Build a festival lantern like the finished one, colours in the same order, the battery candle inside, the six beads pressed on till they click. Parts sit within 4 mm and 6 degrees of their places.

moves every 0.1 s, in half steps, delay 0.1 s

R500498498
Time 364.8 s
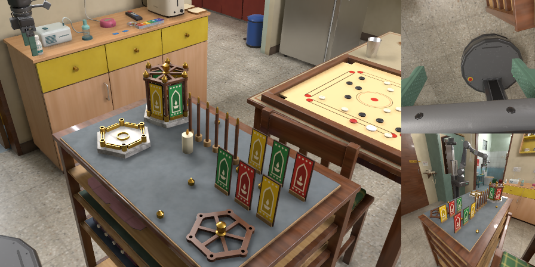C533 R344634599500600500555500416110e294533533

R504498491
R509496479
R519492460
R531488439
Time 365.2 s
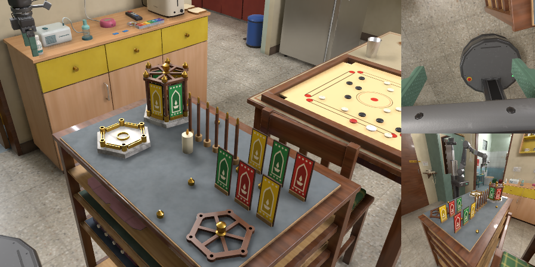C533 R345634596500600500555500416110e294533532

R541484422
R547482413
R549482410
R549482410
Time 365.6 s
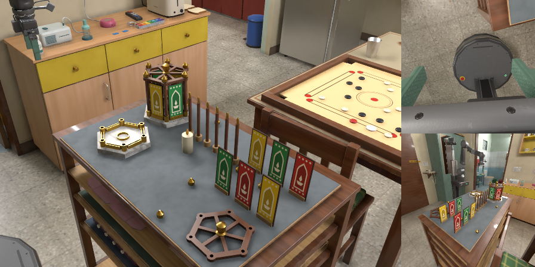C533 R354631579500600500555500416110e293531524

R549482410
R549482410
R548482415
R545482420
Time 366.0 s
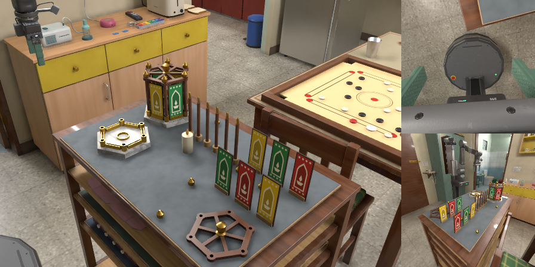C533 R365627560500600500555501416110e293530518

R534486436
R523492458
R511496479
hold
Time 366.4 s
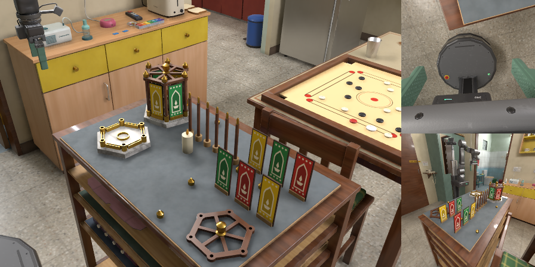C533 R372625548500600500555500416110e293530515

R500498498
hold
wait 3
B501496501
B503490502
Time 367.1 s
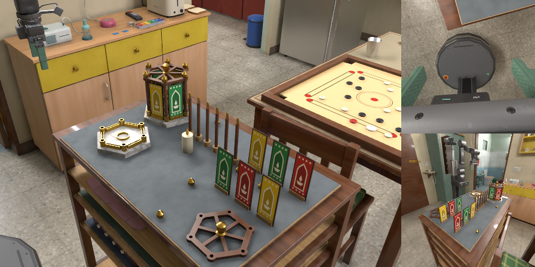C533 R372624548500600500555500416110e294530515

B506483503
B508477503
B510471504
B511465506
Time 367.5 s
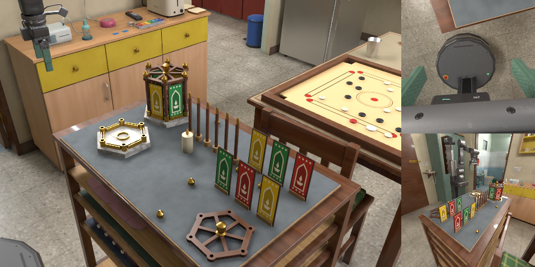C533 R378624544500600500556500417110e299530511

B513459507
B515454507
B517450508
B519446509
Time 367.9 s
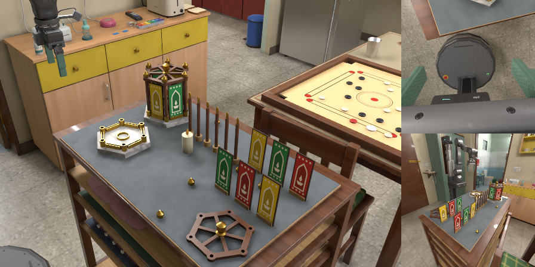C533 R392624534500600500557500418110e313530500

B520442510
B521438510
B522435511
B522433511
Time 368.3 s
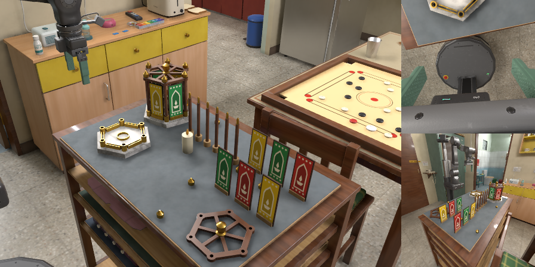C533 R413624521500600500560500420110e333530485

B523432511
B523431511
B524431511
B523432511
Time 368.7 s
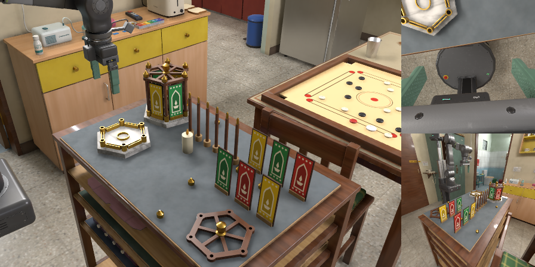C533 R437624506500600500562500422110e358530468

B523433511
R498500500 B522434511
B522436511
B521438510
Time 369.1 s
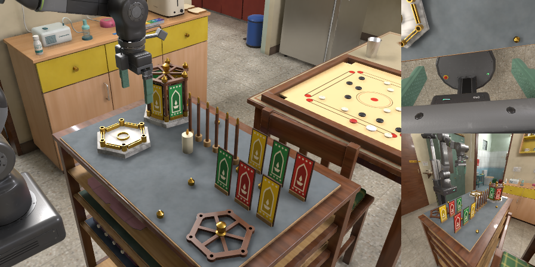C533 R461624493500600500565500424110e384530452

B520442509
B518446509
B516451508
B515456507
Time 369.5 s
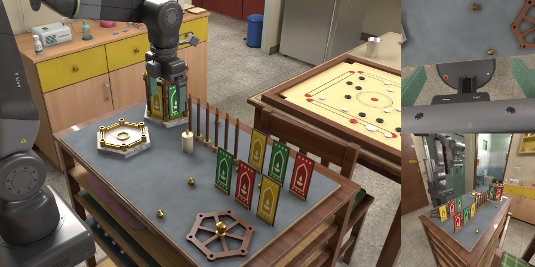C533 R481625483500600500567500426110e406530439

B513461506
B511466506
B509472505
B507478504
